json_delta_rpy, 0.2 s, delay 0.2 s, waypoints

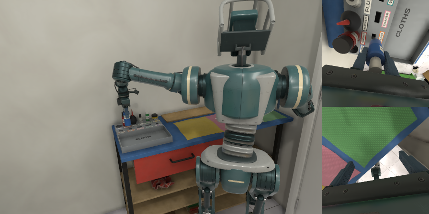R 530 -221 102, 0 0 -100, 0 -100 0, 110. L 185 638 143, 0 0 -100, -83 -55 0, 38. Base. Camera -948 68 685, 89 27 -37, 27 -96 -6

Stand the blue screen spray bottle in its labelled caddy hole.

{"right": {"position": {"x": -0.2, "y": -0.2, "z": 0.3}}, "left": {"position": {"x": 10.9, "y": 73.1, "z": -4.4}, "rotation": {"roll": -0.4, "pitch": -0.2, "yaw": 0.0}, "grip": 0.32}}
